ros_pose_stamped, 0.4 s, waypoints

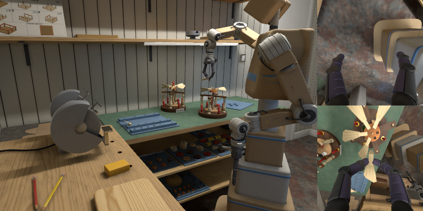R 387 -346 1080, 0 5 -100, -89 46 2, 6, tips 0 -10 145, 0 12 145. L 130 290 705, 0 0 -100, 0 -100 0, 126, tips 0 75 146, 0 -74 147. Base. Camera 103 1249 1263, 39 -89 -24, -92 -39 -1
right_pose: {position: {x: 0.3874, y: -0.3459, z: 1.0797}, orientation: {x: -0.519, y: 0.854, z: 0.022, w: 0.013}}
right_gripper: {position: 0.0056}
right_thumb: {thumb_x: 0.0000, thumb_y: -0.0100, thumb_z: 0.1450}
right_index: {index_x: 0.0000, index_y: 0.0122, index_z: 0.1454}
left_pose: {position: {x: 0.1300, y: 0.2900, z: 0.7047}, orientation: {x: -1.000, y: 0.000, z: 0.001, w: 0.001}}
left_gripper: {position: 0.1261}
left_thumb: {thumb_x: 0.0000, thumb_y: 0.0746, thumb_z: 0.1460}
left_index: {index_x: 0.0000, index_y: -0.0741, index_z: 0.1465}
base: {forward: 0.0000, left: 0.0000, turn_left: 0.000}

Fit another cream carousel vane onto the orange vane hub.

right_pose: {position: {x: 0.3642, y: -0.3546, z: 1.0445}, orientation: {x: -0.725, y: 0.688, z: 0.030, w: 0.007}}
right_gripper: {position: 0.0000}
right_thumb: {thumb_x: 0.0000, thumb_y: 0.0089, thumb_z: 0.1345}
right_index: {index_x: 0.0000, index_y: -0.0167, index_z: 0.1294}
left_pose: {position: {x: 0.1300, y: 0.2902, z: 0.7046}, orientation: {x: -1.000, y: 0.000, z: 0.001, w: 0.001}}
base: {forward: -0.0001, left: -0.0001, turn_left: 0.000}
